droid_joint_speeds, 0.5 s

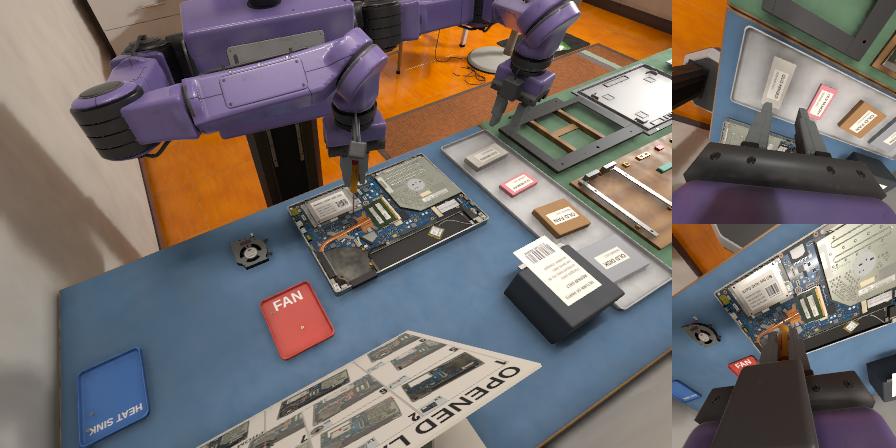R joints 102 10 94 95 -38 -118 -48, 404 63 940, 0 -1 -100, 11 99 -1, 16. L joints 107 101 90 124 -34 -133 6, 350 429 922, 0 0 -100, 93 37 0, 34. Torso joints 632. Base. Camera 846 -97 1390, -60 16 -78, 31 95 -4

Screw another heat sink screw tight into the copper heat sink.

[-0.47, -0.10, 0.42, 0.01, 0.00, -0.66, -1.78, 1.00, 0.00, 0.01, -0.02, 0.01, -0.03, 0.02, -0.02, 0.64, 0.006, 0.000, 0.000, 0.000]
